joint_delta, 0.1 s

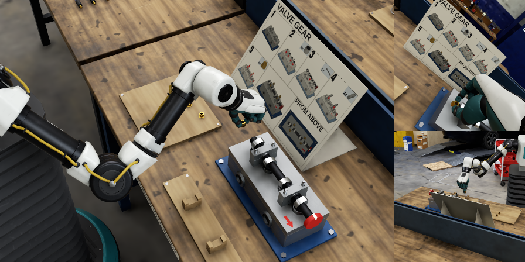R joints 27 42 98 36 -86 14, 524 -462 168, 0 1 -100, 99 -17 0, 2, tips 15 35 124, 16 58 125, 7 45 63, -10 43 56, -22 42 51. Torso joints 401. Base. Camera -161 -1059 1197, 43 48 -76, 75 -66 0

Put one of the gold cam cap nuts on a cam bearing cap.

R566488378442525492498t501510497i502490496m500500500r500499500l500500500 B500500500
